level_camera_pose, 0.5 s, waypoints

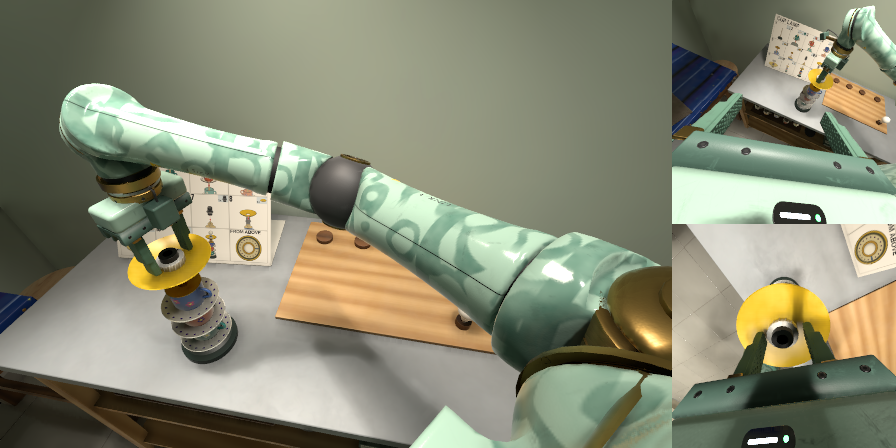R -266 344 334, 0 100 -1, 44 1 90, 52. L -416 129 -14, -7 53 84, 100 -1 9, 110. Base. Head -39 40. Camera 598, 0 64 77, 100 0 0
R434586333500600499544501590052 L396532247493553584600499509110 B500500500 E500500

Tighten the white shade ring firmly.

R433586333499600499536501593012
